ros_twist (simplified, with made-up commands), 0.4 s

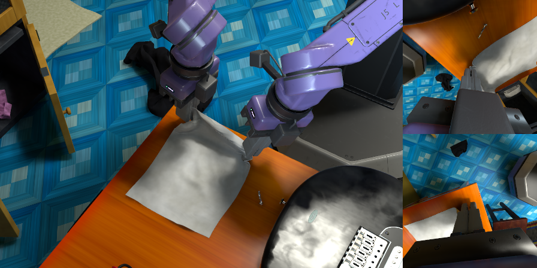R 630 -194 755, -1 -9 -100, -99 16 0, 5. L 638 -56 755, 11 -28 -95, 73 -63 27, 2. Camera 1127 122 1480, -52 -30 -80, -52 86 2

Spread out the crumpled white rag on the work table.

right_twist: {linear: {x: -0.002, y: 0.000, z: -0.004}, angular: {x: 0.02, y: 0.00, z: -0.01}}
right_gripper: {position: 0.000}
left_twist: {linear: {x: -0.003, y: 0.000, z: -0.004}, angular: {x: 0.03, y: 0.00, z: -0.02}}
left_gripper: {position: 0.000}
